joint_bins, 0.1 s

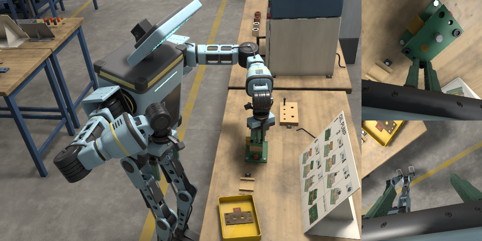R joints 119 74 -83 121 -73 108 -130, 339 -360 321, 0 0 -100, 0 -100 0, 110. L joints 100 29 -99 91 89 -81 -157, 486 130 115, -1 0 -100, 63 77 -1, 12. Torso joints 503. Base. Camera 956 -1090 1196, -48 65 -59, 85 52 -11

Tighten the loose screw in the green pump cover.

128 128 128 128 128 128 128 255 128 128 128 128 128 128 128 0 128 128 128 128
